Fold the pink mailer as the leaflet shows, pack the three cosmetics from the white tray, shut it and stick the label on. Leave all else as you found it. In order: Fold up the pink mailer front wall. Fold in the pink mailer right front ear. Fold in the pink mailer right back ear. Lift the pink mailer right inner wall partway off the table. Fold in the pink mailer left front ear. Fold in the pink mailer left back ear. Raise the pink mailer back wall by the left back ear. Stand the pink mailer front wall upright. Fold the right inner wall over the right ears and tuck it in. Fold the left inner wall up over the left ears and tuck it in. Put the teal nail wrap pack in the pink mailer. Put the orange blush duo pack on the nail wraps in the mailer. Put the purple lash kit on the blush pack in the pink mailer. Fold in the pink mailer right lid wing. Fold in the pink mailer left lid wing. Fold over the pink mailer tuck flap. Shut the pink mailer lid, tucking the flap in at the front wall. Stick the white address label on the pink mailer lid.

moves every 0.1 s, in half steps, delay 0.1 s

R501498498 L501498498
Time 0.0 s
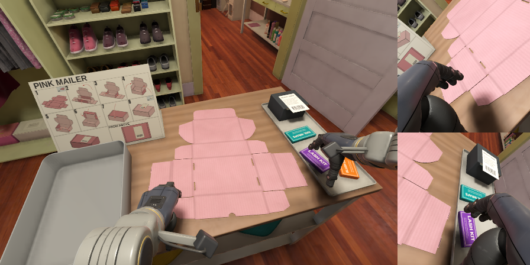C548 R575611318500600500507500600096t515488623i521606624m504606625r487607622l472604602e646585273 L474614286500600500493500400096t515512623i521394624m504394625r487393622l472396602e466618207

R501492498 L501492498
R502480496e500482500 L502480496e499482502
R504468497e500468500 L502468496e503468499
R504466497e500466500 L502464496e503466499
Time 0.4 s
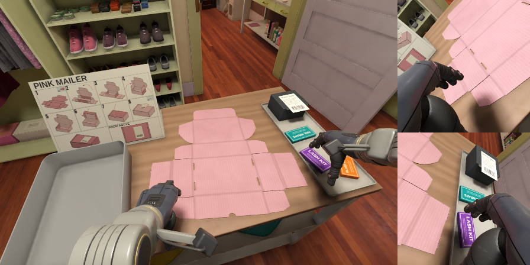C548 R575607318500600500507500600096t515488623i521606624m504606625r487607622l472604602e646581273 L474610286500600500493500400096t515512623i521394624m504394625r487393622l472396602e466614207

R502478496e500478500 L504476497e502478501
R501492498
hold
hold
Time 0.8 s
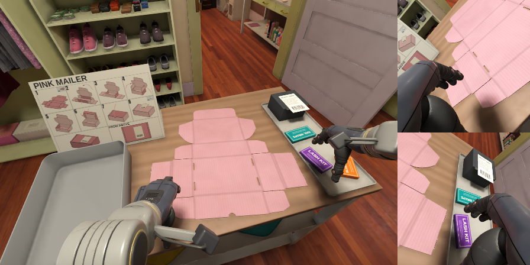C548 R575605318500600500507500600096t515488623i521606624m504606625r487607622l472604602e646578273 L474607286500600500493500400096t515512623i521394624m504394625r487393622l472396602e467611207

L501498498
hold
B501502501
B505511505
B512523510
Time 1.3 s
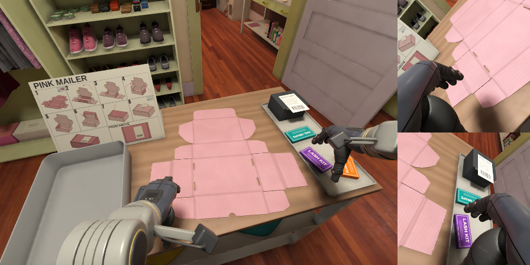C548 R575604319500600500507500600096t515488623i521606624m504606625r487607622l472604602e644578275 L474607286500600500493500400096t515512623i521394624m504394625r487393622l472396602e465611208

B518536515
B522545519
B525551521
B527554522
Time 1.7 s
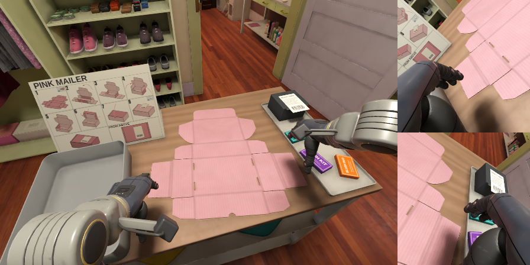C548 R556605326500600500503500600096t515488623i521606624m504606625r487607622l472604602e628578284 L457607290500600500497500400096t515512623i521394624m504394625r487393622l472396602e452611211

B526553522
B524549521
B520541518
B515532514
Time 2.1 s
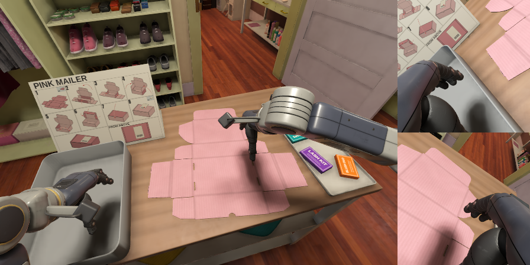C548 R523605337500600499496501600096t515488623i521606624m504606625r487607622l472604602e599578300 L427608294500600500504500400096t515512623i521394624m504394625r487393622l472396602e428611215

B509520508
hold
hold
hold
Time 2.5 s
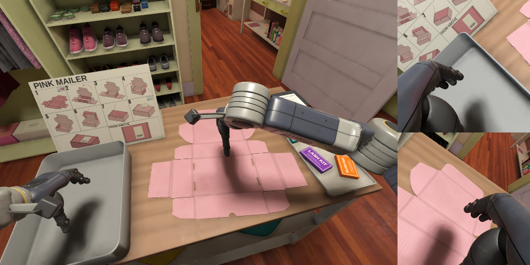C548 R510605340500600500494500600096t515488623i521606624m504606625r487607622l472604602e588578305 L415607295501600500506500400096t515512623i521394624m504394625r487393622l472396602e418611216

hold
hold
hold
hold
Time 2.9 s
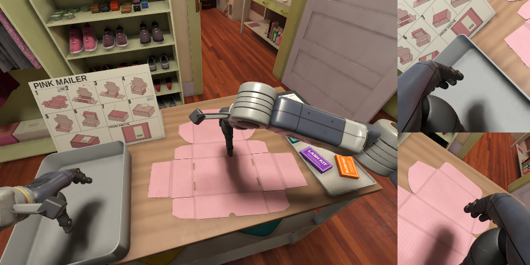C548 R511605340500600500494500600096t515488623i521606624m504606625r487607622l472604602e587578305 L416607295500600500506500400096t515512623i521394624m504394625r487393622l472396602e418611216

hold
hold
hold
E497500
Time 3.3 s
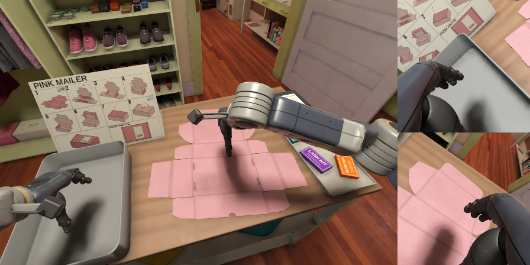C548 R511604340500600500494500600096t515488623i521606624m504606625r487607622l472604602e587578305 L416607295500600500506500400096t515512623i521394624m504394625r487393622l472396602e418611216

E479500
E449501
E417502
E394502
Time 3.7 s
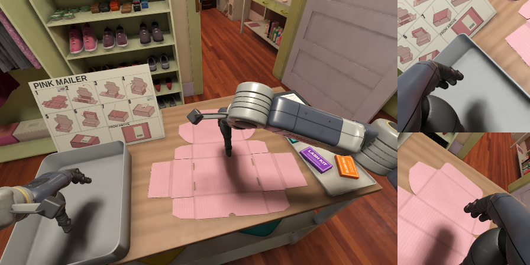C548 R511605340500600500494500600096t515488623i521606624m504606625r487607622l472604602e587578305 L415607295500600500506500400096t515512623i521394624m504394625r487393622l472396602e418611216

E387502
E400501
E430501
hold
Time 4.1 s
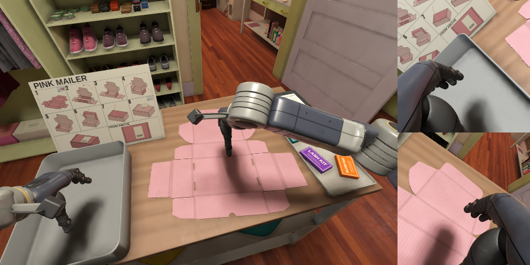C548 R511605340500600500494500600096t515488623i521606624m504606625r487607622l472604602e587578305 L415607295500600500506500400096t515512623i521394624m504394625r487393622l472396602e418611216

hold
hold
hold
hold
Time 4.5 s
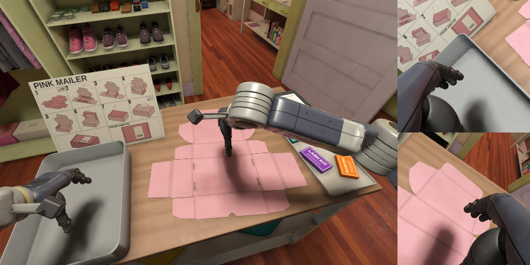C548 R511605340500600500494500600096t515488623i521606624m504606625r487607622l472604602e587578305 L415607295500600500506500400096t515512623i521394624m504394625r487393622l472396602e418611216

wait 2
Rm500498500
Ri498500500m500481499r500489501l500498501
Ri496500500m500456485r500458494l502476507
Ri495500500m502445462r502436467l506446496
Rm502458456r503449447l507439468
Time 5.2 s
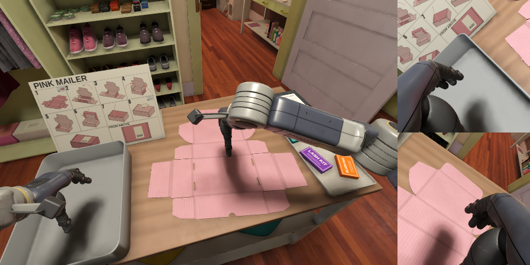C548 R511605340500600500494500600081t515488623i517606624m504562610r488563614l474578609e587578305 L415607295500600500506500400096t515512623i521394624m504394625r487393622l472396602e418611216

Ri498500500m502482468r502476456l504462454
Rl502488463
Rm500499494l500500483
Rm500500496r500501495l501500494
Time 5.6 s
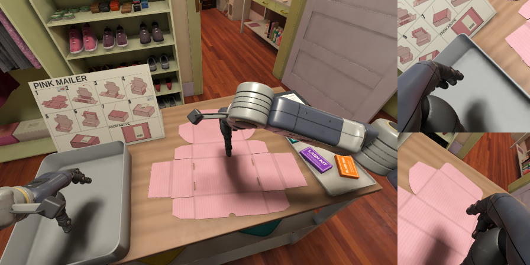C548 R511605340500600500494500600072t515488623i516605624m506544578r490539570l479539562e587578305 L415607295500600500506500400096t515512623i521394624m504394625r487393622l472396602e418611216

Rr500500498 Lm500502500
Rr500500498 Li498500500m500519499r500511501l500502501
Rr500500499 Li496500500m500544485r500542494l502524507
Li495500500m502555462r502564467l506554496
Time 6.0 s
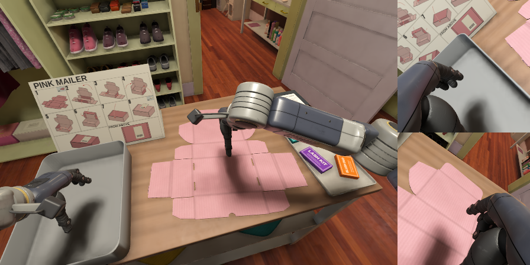C548 R511605340500600500494500600072t515488623i516605624m506544575r490540568l479539560e587578305 L415607295500600500506500400096t515512623i520394624m504406625r487400622l472398603e418611216

Lm502542456r503552448l507561468
Li498500500m502518468r502524456l504538454
Ll502512463
Lm500501494r500500495l500500483
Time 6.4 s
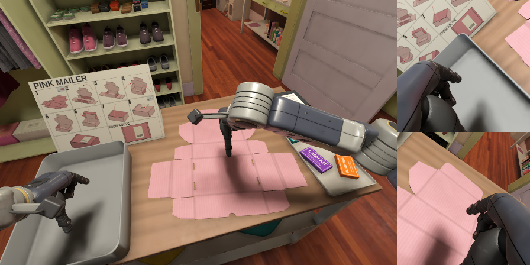C548 R511605340500600500494500600072t515488623i516605624m506544575r490540567l479539559e587578305 L415607295500600500506500400071t515512623i516395624m506456579r490461571l478461565e418611216

Rt500501500i500499500 Lt500499500i500501500m500500496r500499495l501500494
R504500492500498500500t500509501i500491501 L510498502500504500500t500491501i500509501
R509502480502494500500t500511501i500488501 L524500509500510500500t500487501i500512501
R513506471504490502500t500514500i500484496 L543502518500518500500t500486499i499515495
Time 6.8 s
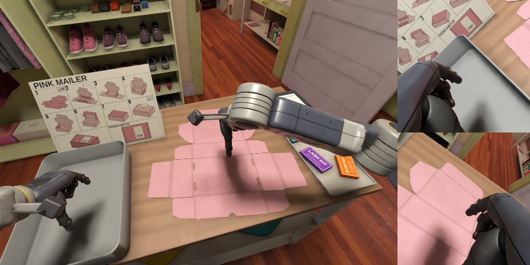C548 R511605339500600500493500600064t515493624i516599625m506544575r490540567l479539559e587578305 L417607295500600500504500400063t515507624i516401625m506456575r490460567l479461560e418611216

R515506469504488502500t500512494i500486489 L559502528500526500500t500488493i500514489
R514508461502486502500t500513487i500486483 L571502535500534500500t500487486i501514483
R516510453504484502500t500512484i500491487 L578504539500538500500t501489484i501508489
R518512449504482502500t500505491i500497493e536516493 L582504541502538500500t500495491i500503493e496492544
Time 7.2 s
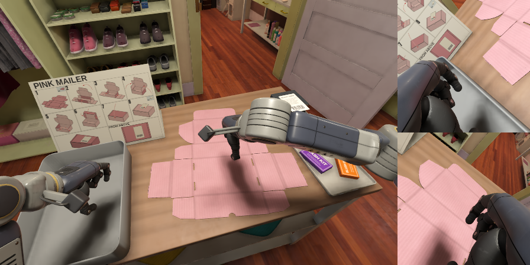C548 R514607332499600503483497599036t515510616i516579611m506544575r490540567l479539559e593582304 L430608302500600499483499402035t516489615i516421611m506456575r490460566l479461559e418611222

R520514449504482502500t500502496i500501500 L584502541502538500500t499498497i499500500
R520516447504482502500t500506498i500496499m500500498r500501498l500500499 L584502539500540500500t499494499i500505499m500500498r500500498l500499499
R520516447504482502500t500503497i500499500m500499500r500500499l500501500 L584504541500540500500t500499499i500500499m500500499r500500499l500499500
R520518447504482500500t500503500i501496498m500500499r500500499 L584508541502538500500t501494499i501505498m500500498r500500499l500500499
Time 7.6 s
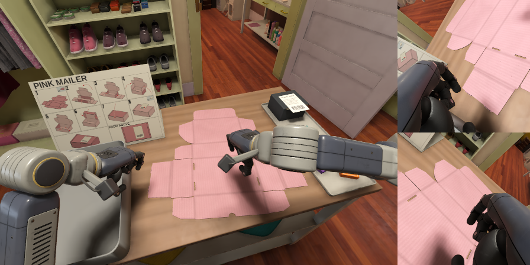C548 R518610320496600507468493595027t516518608i516575608m506544574r490540566l479539559e602587301 L450609313500600499451499413027t515482608i516425608m506456573r490460565l479461559e417609237

R520522449504484500500t501499499i500502500m500500501l500500501e533516487 L582510539502536500500t501501499i500498500m500500501r500500501l500500501
R518526451504484502500 L580514539500534500500
R518526451504484502500t500499499 L580518539500532500500e516490557
R518528451504486502500 L580522539502532498500e520492555
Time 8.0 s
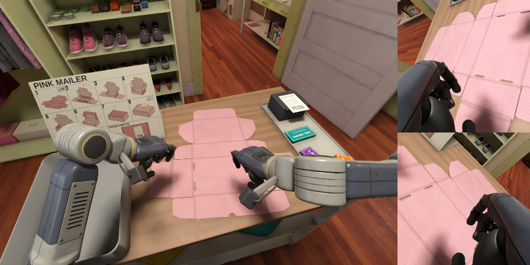C548 R521615311495599509458489590028t516517607i516577607m506544574r490540566l479539560e608591299 L465612321499600499432499426028t516483607i516423608m506456574r490460566l478461559e419608247

R518532455504488502500 L580526537502530498500e524496555
R516536459502488500500 L580526537500530500500
R513540465502490500500 L580526539502530500500
R509544474502492502500 L578530539502530500500
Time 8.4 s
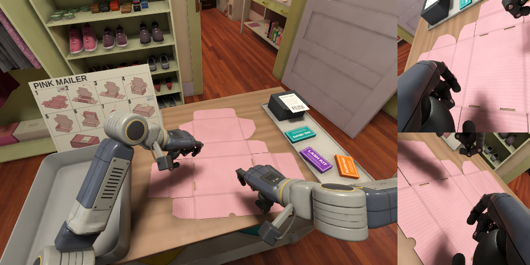C548 R525624301493599512449487585029t516517607i516577607m506544575r490540566l478539560e615598293 L485619331500600500415500447028t516483607i516423608m506456574r490460566l478461560e427606263

R507548482 L573536535500528500500
R506544488500498500500e517516481 L557548528502522500500
R502538492500498500500e513510485 L533568515502512500500
R500534496e512510488 L514568505
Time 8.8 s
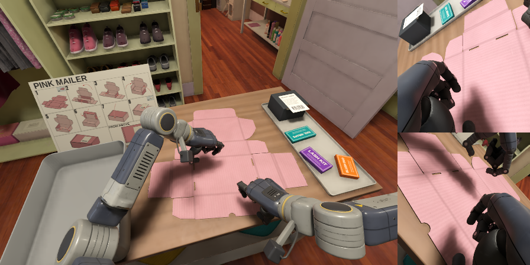C548 R526633298492599512447486584029t516517607i516577607m506544575r490540566l478539560e619602288 L497630337499600500408499461028t516483607i516423608m506456574r490460566l478461560e434608270

R500530496 L504554500502502498500
R500520498 L500534498
R496496502 L496498502500500500500
hold
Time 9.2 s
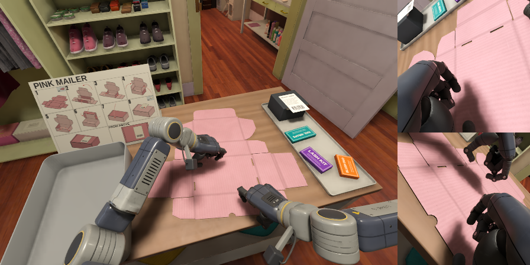C548 R527638298492599512447486584029t516517607i516577607m506544575r490540566l478539560e620603287 L498635337499600501408499462028t516483607i516423608m506456574r490460566l478461560e435610269

hold
hold
L500500496
L498500500
Le494492502
